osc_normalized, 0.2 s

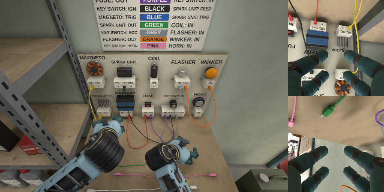R 435 -190 938, 44 -65 -62, 82 57 0, 23, tips 19 -19 131, 19 20 132, -19 20 131, -19 -19 131. L 464 135 1074, 79 20 -58, -26 97 -1, 23, tips 19 19 131, 19 -20 131, -19 -19 131, -19 19 131. Base. Head 0 41. Camera 136 1 1501, 76 0 -66, 0 -100 0

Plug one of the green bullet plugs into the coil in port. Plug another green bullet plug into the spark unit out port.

[-0.015, -0.034, -0.124, 0.026, 0.010, -0.291, 0.59, 0.000, 0.000, 0.000, 0.000, 0.000, 0.000, 0.000, 0.000, 0.000, 0.000, 0.000, 0.000, -0.026, 0.153, -0.333, -0.015, 0.020, 0.304, 0.60, 0.000, 0.000, 0.000, 0.000, 0.000, 0.000, 0.000, 0.000, 0.000, 0.000, 0.000, 0.000, 0.000, 0.000, 0.000, 0.000, 0.000]
